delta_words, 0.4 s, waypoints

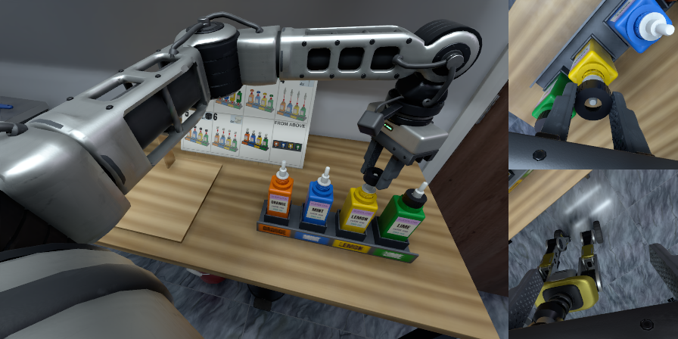R 331 26 5, 0 100 0, 80 0 -60, 110. L 226 283 299, -1 100 0, -28 0 96, 33. Base. Head 37 42. Camera 470, 0 67 74, 100 0 0

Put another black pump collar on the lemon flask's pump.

R right 0 L down 25 tipaway 0 close 11 B500500500 E499499
